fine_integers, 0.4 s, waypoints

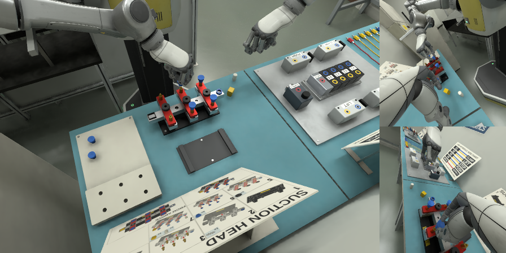R 441 69 132, 0 2 -100, 57 82 1, 7, tips 16 34 134, 17 66 135, 7 48 68, -11 46 60. L 393 355 152, 0 0 -100, -18 98 0, 28, tips 15 -20 122, 16 -82 123, 7 -47 80, -11 -43 71. Base. Camera 911 -21 642, -50 13 -86, 25 97 0
44082,6942,13217,-9359,-29903,-237,680,1589,3427,13395,1669,6617,13487,731,4837,6804,-1093,4626,6017,39268,35456,15179,-2898,31270,21,2805,1467,-1981,12180,1645,-8156,12338,703,-4656,8015,-1058,-4341,7091,0,0,0

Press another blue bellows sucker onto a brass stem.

44077,6884,12386,-9349,-29872,-747,0,1753,5321,12718,1951,4819,12825,727,4838,6795,-1089,4556,6027,39291,35399,15188,-2897,31269,37,2816,1446,-1921,12182,1616,-8137,12332,704,-4697,7970,-1058,-4340,7100,-9,-15,0
